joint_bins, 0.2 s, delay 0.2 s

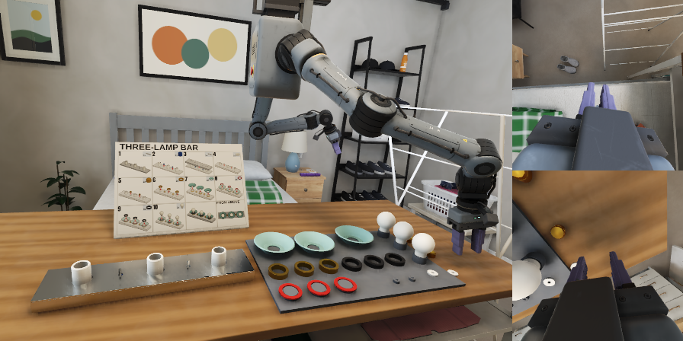R joints 36 49 -32 48 -64 -27 -24, 522 -552 64, 17 -1 -98, 98 -5 17, 44. L joints -15 13 -1 125 -6 -81 9, 436 293 175, 49 13 -86, -4 -98 -17, 14. Torso joints 680. Base. Camera -183 -1237 446, 11 96 -26, 99 -9 8

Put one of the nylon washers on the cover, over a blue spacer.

125 125 139 125 121 113 176 98 129 123 131 127 126 126 125 38 128 128 128 128
